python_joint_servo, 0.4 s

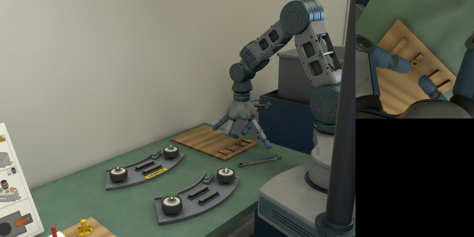R joints 49 -57 22 117 0 40 -93, 517 -74 34, 2 0 -100, -20 98 0, 24, tips 0 -22 127, 124 0 138, 0 22 128, -124 0 139. Torso joints 566. Camera -448 787 582, 80 -49 -34, -53 -85 -4
arm.servo_j([0.854, -1.001, 0.385, 2.040, 0.001, 0.696, -1.623])
arm.gripper.move(0.024)
arm.move_thumb(0.000, -0.022, 0.127)
arm.move_index(0.124, 0.000, 0.138)
arm.move_middle(0.000, 0.022, 0.128)
arm.move_ring(-0.124, 0.000, 0.139)
torso.move(0.566)

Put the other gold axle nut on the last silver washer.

arm.servo_j([0.854, -1.002, 0.445, 2.061, 0.003, 0.606, -1.624])
arm.gripper.move(0.025)
arm.move_thumb(0.000, -0.022, 0.128)
arm.move_ring(-0.123, 0.000, 0.139)
